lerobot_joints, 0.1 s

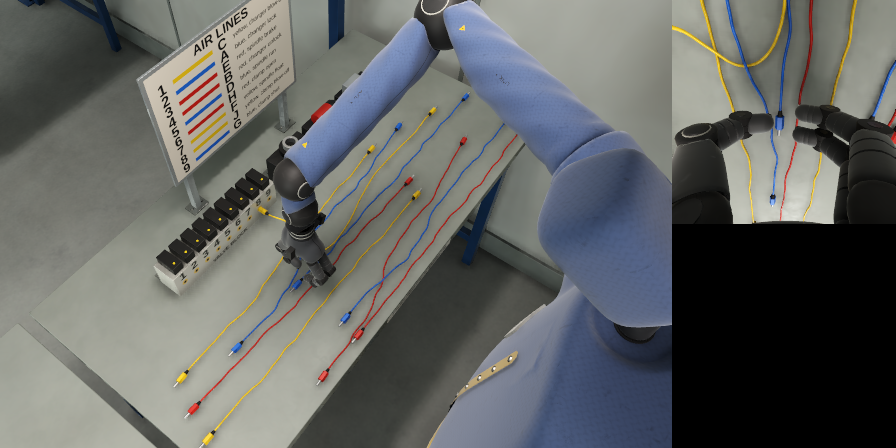R joints 92 27 -124 106 -57 -7 -16, 670 -111 897, 0 1 -100, -100 -5 0, 23, tips 0 -24 158, 15 22 160, -15 22 160. Torso joints 885. Base. Camera 125 410 2230, 36 -42 -83, -76 -65 0
{"j1.pos": 92.4, "j2.pos": 26.8, "j3.pos": -124.4, "j4.pos": 106.4, "j5.pos": -56.8, "j6.pos": -6.9, "j7.pos": -16.0, "grip.pos": 15, "thumb_x.pos": 0.0, "thumb_y.pos": -23.9, "thumb_z.pos": 158.4, "index_x.pos": 15.2, "index_y.pos": 22.1, "index_z.pos": 160.0, "middle_x.pos": -15.2, "middle_y.pos": 22.0, "middle_z.pos": 160.0, "t1.pos": 885.1, "forward.pos": 0.0, "left.pos": 0.0, "turn_left.pos": 0.0}

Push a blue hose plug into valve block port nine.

{"j1.pos": 91.2, "j2.pos": 25.5, "j3.pos": -125.5, "j4.pos": 105.2, "j5.pos": -55.4, "j6.pos": -8.0, "j7.pos": -15.9, "grip.pos": 15, "thumb_x.pos": 0.0, "thumb_y.pos": -23.5, "thumb_z.pos": 159.1, "index_x.pos": 15.2, "index_y.pos": 22.8, "index_z.pos": 160.2, "middle_x.pos": -15.2, "middle_y.pos": 22.2, "middle_z.pos": 159.8, "t1.pos": 882.6, "forward.pos": 0.0, "left.pos": 0.0, "turn_left.pos": 0.0}
